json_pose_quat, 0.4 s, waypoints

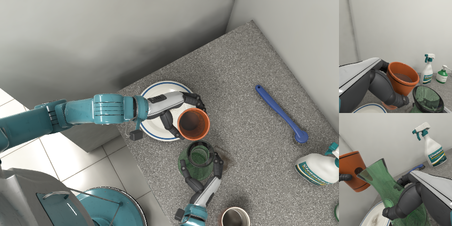R 493 4 125, 15 96 -23, 99 -16 0, 67, tips 15 7 124, 21 86 125, 4 92 125. L 513 77 248, 36 -64 -68, -93 -31 -20, 64, tips 15 -5 124, 21 -85 125, 4 -85 125. Camera 350 -88 1082, 14 25 -96, 86 -50 0
{"right": {"position": [0.493, 0.004, 0.125], "rotation": [0.402, -0.596, -0.511, -0.471], "gripper": 0.067, "thumb": [0.015, 0.007, 0.124], "index": [0.021, 0.086, 0.125], "middle": [0.004, 0.092, 0.125]}, "left": {"position": [0.513, 0.077, 0.248], "rotation": [0.156, 0.719, -0.567, 0.370], "gripper": 0.064, "thumb": [0.015, -0.005, 0.124], "index": [0.021, -0.085, 0.125], "middle": [0.004, -0.085, 0.125]}}

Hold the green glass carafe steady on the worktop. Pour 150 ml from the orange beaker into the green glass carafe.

{"right": {"gripper": 0.052, "thumb": [0.015, 0.030, 0.122], "index": [0.020, 0.072, 0.124], "middle": [0.004, 0.084, 0.124]}, "left": {"position": [0.510, 0.060, 0.262], "rotation": [0.052, 0.731, -0.608, 0.305], "gripper": 0.050, "thumb": [0.017, -0.029, 0.122], "index": [0.020, -0.069, 0.124], "middle": [0.004, -0.077, 0.124]}}
